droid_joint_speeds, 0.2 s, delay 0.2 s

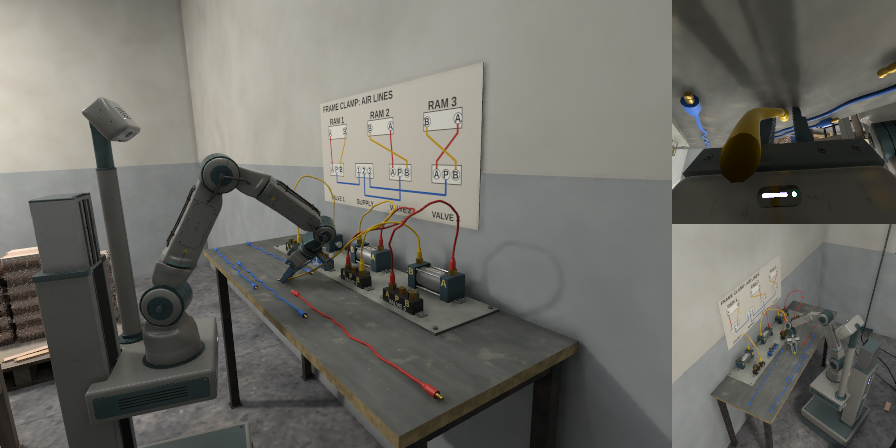R joints 10 22 17 109 22 81 36, 409 117 16, -51 40 -76, -62 -79 0, 24. Torso joints 289. Base. Camera 242 -1088 429, 27 94 -20, 96 -29 -4

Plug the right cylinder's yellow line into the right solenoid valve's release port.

[0.00, 0.00, 0.00, 0.00, 0.00, 0.00, 0.00, 1.00, 0.000, 0.000, 0.000, 0.00]
